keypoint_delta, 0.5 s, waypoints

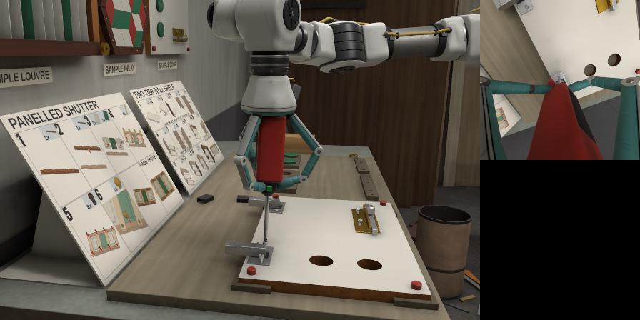R 45 236 707, 0 100 0, 43 0 -90, 25, tips 0 -19 166, 18 10 166, -15 8 166. Base. Camera 360, 0 23 97, 100 -1 0

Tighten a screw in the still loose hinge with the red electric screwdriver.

R499506500507499486494499513t500520489i471486479m521485484 B500500500
